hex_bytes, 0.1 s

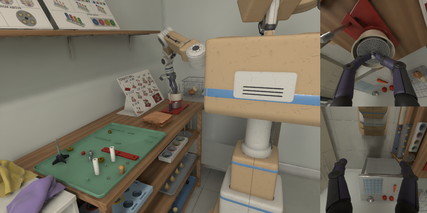R 527 190 1044, 0 100 0, -88 0 47, 126, tips 0 -74 146, 0 74 147. L 89 379 1427, 21 97 8, -36 0 93, 6, tips 0 11 146, 0 -12 146. Base. Camera 518, -2 33 94, 100 5 0

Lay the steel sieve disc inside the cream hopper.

8008008008008008000008008008008008008008167FD860800800800FFF800800800800800800800800800
